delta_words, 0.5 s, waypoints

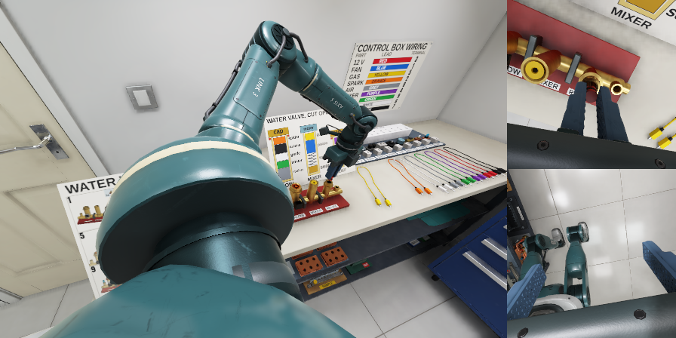R 355 166 -259, 0 100 0, 33 0 -95, 110. L 272 400 478, -6 99 11, 89 0 46, 13. Base. Head 71 38. Camera 533, 0 62 79, 100 0 0

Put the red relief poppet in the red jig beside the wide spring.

R right 0 L down 13 away 2 close 6 B500500500
